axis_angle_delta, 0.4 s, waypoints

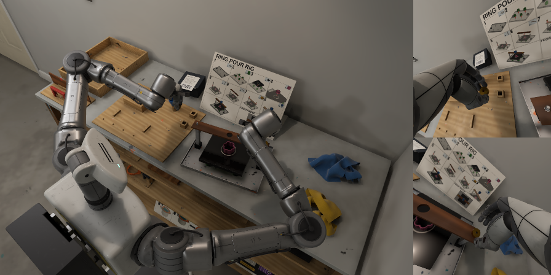R 665 -191 1071, 0 0 -100, 98 21 0, 41, tips 14 22 134, 25 80 135, 6 79 135, -11 43 71. L 597 219 1052, 0 -2 -100, -83 -56 1, 18, tips 16 -36 133, 25 -70 135, 7 -70 135, -11 -47 60. Base. Camera -76 -501 2002, 49 41 -77, 63 -77 0

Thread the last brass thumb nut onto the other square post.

right position: 0.0 0.0 0.0; thumb: 0.0 0.0 0.0; index: 0.0 0.0 0.0; middle: 0.0 0.0 0.0; ring: 0.0 0.0 0.1
left position: -0.8 -7.1 2.2; rotation: 0.01 0.02 1.00 17.9; gripper: 0.2; thumb: 0.2 -1.2 -0.4; index: -0.1 0.6 -0.2; middle: 0.0 0.6 -0.2; ring: 0.0 0.0 0.0
base: 0.0 0.0 0.0
